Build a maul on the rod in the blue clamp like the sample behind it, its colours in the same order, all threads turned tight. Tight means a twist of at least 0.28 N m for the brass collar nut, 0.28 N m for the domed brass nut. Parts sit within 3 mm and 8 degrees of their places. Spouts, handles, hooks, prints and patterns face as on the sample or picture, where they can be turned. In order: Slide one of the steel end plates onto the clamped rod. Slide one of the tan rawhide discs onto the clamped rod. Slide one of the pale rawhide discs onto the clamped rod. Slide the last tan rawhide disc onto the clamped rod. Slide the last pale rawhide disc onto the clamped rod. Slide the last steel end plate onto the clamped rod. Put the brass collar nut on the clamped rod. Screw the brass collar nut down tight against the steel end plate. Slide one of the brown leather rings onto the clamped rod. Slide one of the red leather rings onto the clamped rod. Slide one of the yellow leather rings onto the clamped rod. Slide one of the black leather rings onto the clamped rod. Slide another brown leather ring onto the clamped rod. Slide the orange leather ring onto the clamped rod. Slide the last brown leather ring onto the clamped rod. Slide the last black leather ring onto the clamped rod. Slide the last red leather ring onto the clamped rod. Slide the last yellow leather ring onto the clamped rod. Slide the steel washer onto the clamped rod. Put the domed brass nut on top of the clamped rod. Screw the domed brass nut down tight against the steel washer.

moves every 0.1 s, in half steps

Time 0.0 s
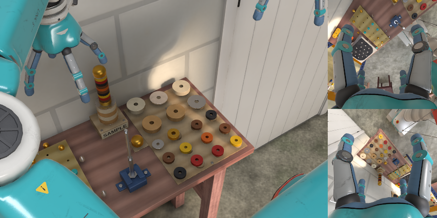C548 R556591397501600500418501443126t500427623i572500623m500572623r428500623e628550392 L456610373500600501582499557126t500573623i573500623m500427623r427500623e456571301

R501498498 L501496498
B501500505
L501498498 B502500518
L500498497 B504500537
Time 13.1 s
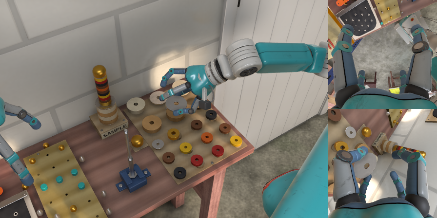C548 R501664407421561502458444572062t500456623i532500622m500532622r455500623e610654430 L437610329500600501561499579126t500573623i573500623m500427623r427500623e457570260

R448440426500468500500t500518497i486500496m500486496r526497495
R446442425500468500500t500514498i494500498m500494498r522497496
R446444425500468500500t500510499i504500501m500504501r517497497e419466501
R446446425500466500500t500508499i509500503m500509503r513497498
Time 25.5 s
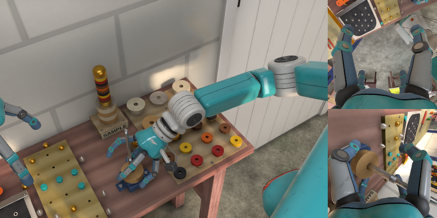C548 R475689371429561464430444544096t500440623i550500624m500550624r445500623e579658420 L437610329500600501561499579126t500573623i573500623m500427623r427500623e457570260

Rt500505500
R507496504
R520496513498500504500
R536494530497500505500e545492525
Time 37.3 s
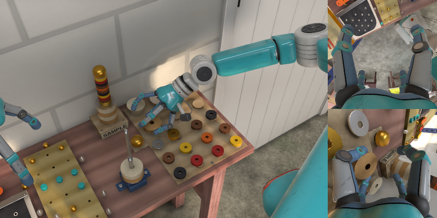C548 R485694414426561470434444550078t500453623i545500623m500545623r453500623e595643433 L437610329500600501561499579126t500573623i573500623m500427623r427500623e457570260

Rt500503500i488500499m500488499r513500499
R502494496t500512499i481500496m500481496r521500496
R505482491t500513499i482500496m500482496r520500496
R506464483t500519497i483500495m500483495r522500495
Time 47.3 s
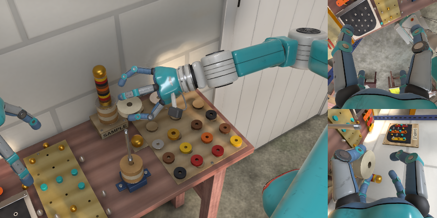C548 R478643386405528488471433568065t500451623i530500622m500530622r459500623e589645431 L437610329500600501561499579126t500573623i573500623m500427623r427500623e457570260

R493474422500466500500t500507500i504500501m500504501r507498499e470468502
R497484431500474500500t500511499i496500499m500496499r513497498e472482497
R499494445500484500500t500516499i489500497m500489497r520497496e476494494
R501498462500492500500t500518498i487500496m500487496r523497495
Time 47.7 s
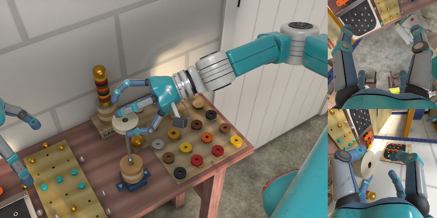C548 R477641373408529472460433562060t500452623i526500621m500526621r459500623e583640431 L437610329500600501561499579126t500573623i573500623m500427623r427500623e457570260

R502498483t500515499i493500498m500493498r520497496
Rt500511499i502500501m500502501r515497497
Rt500509499i508500502m500508502r511497498
Rt500507500i510500503m500510503r508497499
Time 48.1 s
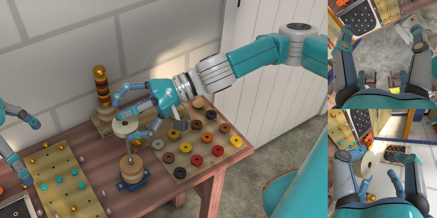C548 R477641372408529472460433562061t500452623i526500621m500526621r459500623e582641430 L437610329500600501561499579126t500573623i573500623m500427623r427500623e457570260

R500500500498500499500t500505500i510500502m500510502r505498499
R498504504496500495500i508500502m500508502r505498500
R500506504494500495500t500508500i501500500m500501500r510498499
R501504503t500513499i492500498m500492498r517498497
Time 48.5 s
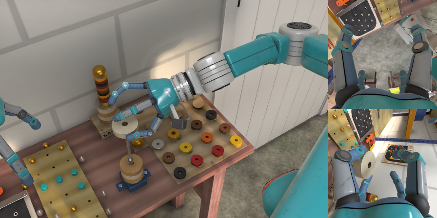C548 R477642372409530471458436564067t500452623i533500622m500533622r458500623e582640431 L437610329500600501561499579126t500573623i573500623m500427623r427500623e457570260

R503506499t500518498i485500495m500485495r524498494
R501510498i487500496m500487496r524498494
R501518498t500515498i495500499m500495499r519498496
R501528498t500511499i505500502m500505502r514498498
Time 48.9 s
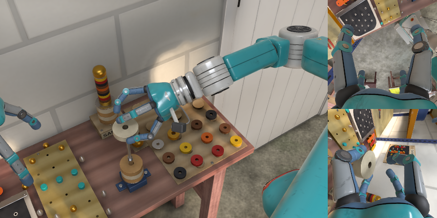C548 R477646372409530471458436564055t500452623i521500619m500521619r459500623e583642430 L437610329500600501561499579126t500573623i573500623m500427623r427500623e457570260

R503542499t500509499i509500503m500510503r510497498
R503560499t500507500i510500503m500510503r508498499
R503576499t500506500i509500502m500509502r506498500
R501584498t500505500r506498500
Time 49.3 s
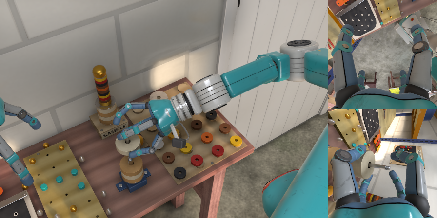C548 R477660372409530471458436564067t500451623i531500622m500532622r458500623e586651427 L437610329500600501561499579126t500573623i573500623m500427623r427500623e457570260

R500580500t500509499i500500499m500500499r511498498e517542480
R503570499t500513499i492500498m500492498r518497497
R503554499t500518498i486500496m500486496r524498494
R501540498r523497494
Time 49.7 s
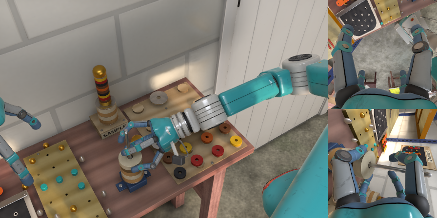C548 R477674372409530471458436564058t500452623i523500620m500524620r459500623e589659423 L437610329500600501561499579126t500573623i573500623m500427623r427500623e457570260

R501522498t500509499i498500499m500498499r511499498
Rt500499500i508500502m500508502r499500500
Rt500498500i511500502m500511502r497500500
R502496501t500497500i510500502m500510502r497500500
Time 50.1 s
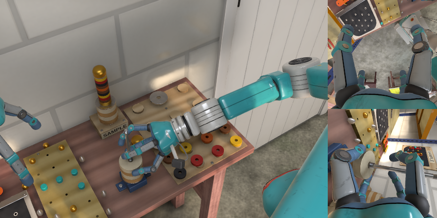C548 R477676372409530471459436564065t500450623i529500621m500529621r457500623e590661422 L437610329500600501561499579126t500573623i573500623m500427623r427500623e457570260

Rt500497500i508500501m500508501r496500500
Rt500493500i514500501m500514501r492500500
Rt500488500i522500502m500522502r487500500
Rt500493500r491500500
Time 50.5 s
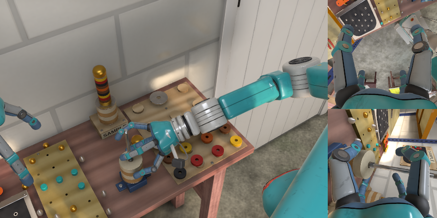C548 R477676372409530471458436564092t500440623i546500623m500546623r447500623e590661422 L437610329500600501561499579126t500573623i573500623m500427623r427500623e457570260

Rt500499500i513500501
Rt500505500i506500500m500505500r499500500
R510498503500504500500t500505500m500503500
R527498509500510500500
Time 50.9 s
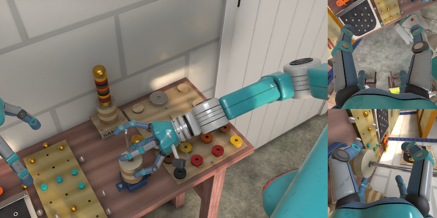C548 R478676373409530473460436565097t500444623i555500624m500554624r445500623e591662422 L437610329500600501561499579126t500573623i573500623m500427623r427500623e457570260

R544500527502518501500
R554504552503528504500
R552508574503534504500
R541512586501538503500e565534475
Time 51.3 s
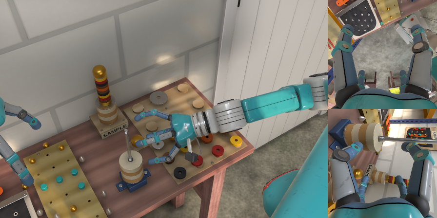C548 R488678386405529493475435571097t500445623i555500624m500555624r445500623e604670418 L437610329500600501561499579126t500573623i573500623m500427623r427500623e457570260

R529514593503538504500
R521516596503538504500
R515516598504538502500
R513516598503540504500
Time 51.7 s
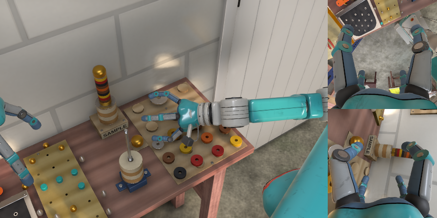C548 R492682408406527521497433574097t500445623i555500624m500555624r445500623e613676412 L437610329500600501561499579126t500573623i573500623m500427623r427500623e457570260

R510516599503540504500e503528468
R511516598501538503500
R512514596501538503500
R514516592504538502500
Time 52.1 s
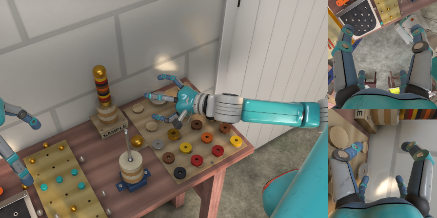C548 R495686430415525547520433571097t500445623i555500624m500555624r445500623e612681405 L437610329500600501561499579126t500573623i573500623m500427623r427500623e457570260

R514512579504532502500
R512508560501524503500e487508486
R510504537501516503500
R505498516
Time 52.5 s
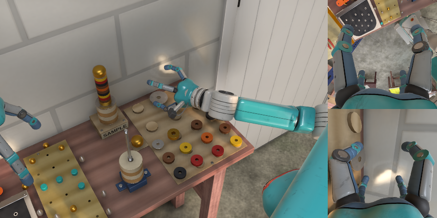C548 R497688442424523560531432566097t500445623i555500624m500555624r445500623e609684401 L437610329500600501561499579126t500573623i573500623m500427623r427500623e457570260

hold
hold
hold
R490508506
R480518512
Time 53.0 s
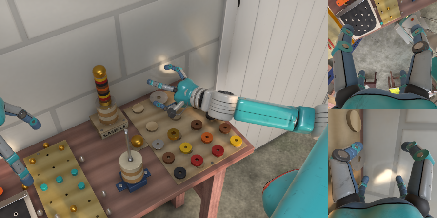C548 R496689443424523560531432566097t500445623i555500624m500555624r445500623e608684401 L437610329500600501561499579126t500573623i573500623m500427623r427500623e457570260

R480524512
R487524509t500504500i497500500m500497500r504500500
R496520503t500512500i489500500m500489500r512500500
R501512498
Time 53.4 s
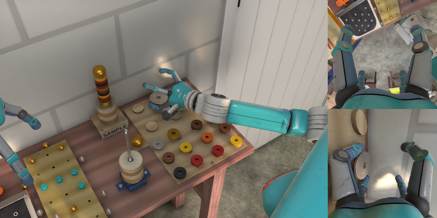C548 R493694445424523560531432566093t500447623i554500624m500554624r447500623e605685399 L437610329500600501561499579126t500573623i573500623m500427623r427500623e457570260

R503506499t500508500i489500500m500489500r510500500
Rt500493500i496500500m500496500r499500500
Rt500494500r501500500
Rt500502500i493500499m500493499r509500499
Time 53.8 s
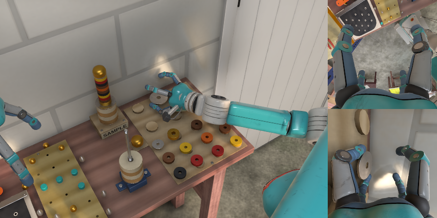C548 R493695445424523560531432566079t500450624i543500624m500543624r454500623e605685399 L437610329500600501561499579126t500573623i573500623m500427623r427500623e457570260

R502496496t500512499i482500497m500482497r520500497
R506482488498498499500t500516498i478500495m500478495r524500495
R512462477499494497500i484500496m500484496r520500496
R514450469495486493500t500518498i489500497m500489497r522500495
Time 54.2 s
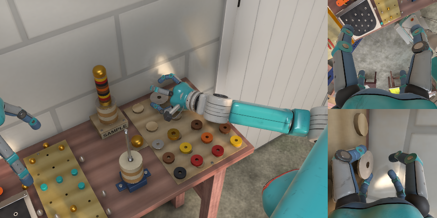C548 R494692442423524559530432567058t500452623i524500620m500524620r459500623e607684400 L437610329500600501561499579126t500573623i573500623m500427623r427500623e457570260

R512444463493476487500t500514498i499500500m500499500r517500497e532450573
R508440462492468485500t500511499i506500502m500506502r513499498
R507440461490466484500t500508499i510500503m500510503r509499499
R501438458491466482500t500506500i510500503m500510503r508499499
